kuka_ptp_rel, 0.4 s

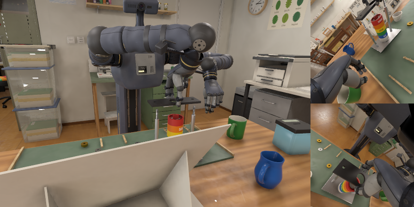R joints 101 19 -98 58 133 -113 -120, 534 -128 240, 0 -1 -100, -96 26 0, 51, tips 15 14 124, 23 80 125, 6 80 125, -10 43 56, -22 42 51. L joints 81 55 -85 127 58 -64 47, 474 127 140, 0 0 -100, -86 52 0, 11, tips 15 -34 124, 24 -60 126, 6 -60 126, -10 -40 66, -21 -39 59. Torso joints 592. Base. Camera 977 -500 411, -79 53 -31, 55 84 2

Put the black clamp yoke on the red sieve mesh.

R: PTP_REL {A1 -1.24, A2 -1.95, A3 0.09, A4 -3.47, A5 -0.65, A6 -0.31, A7 -0.94}
R: GRIP(36.3)
L: PTP_REL {A1 -0.04, A2 0.10, A3 0.00, A4 -0.02, A5 0.03, A6 0.11, A7 -0.09}
